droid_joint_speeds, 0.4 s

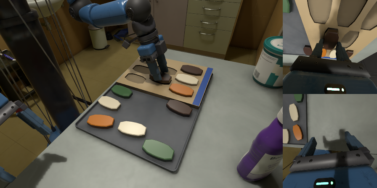R joints 0 2 112 15 -90 151, 521 -157 109, 38 26 -89, 54 -84 -1, 94. L joints 7 -5 111 -5 -87 9, 465 286 50, 30 13 -94, -30 95 4, 43. Torso joints 787. Base. Camera 824 -90 417, -59 46 -67, 65 75 -6

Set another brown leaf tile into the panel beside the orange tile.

[0.00, 0.00, 0.00, 0.00, 0.00, 0.00, 0.00, 0.00, -0.01, -0.06, 0.00, 0.07, 0.00, 0.67, 0.000, 0.000, 0.000, 0.000]
